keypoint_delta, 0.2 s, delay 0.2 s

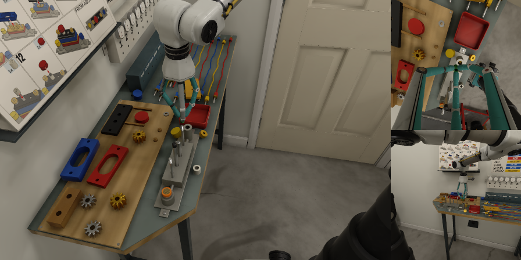R -55 556 599, -1 100 -1, 92 0 -38, 8, tips 0 -11 198, 10 5 199, -8 5 199. Base. Camera 663, -2 72 69, 100 3 0

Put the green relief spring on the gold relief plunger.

R512518503510500499496499505t500511496i485492494m516491493 B500500500
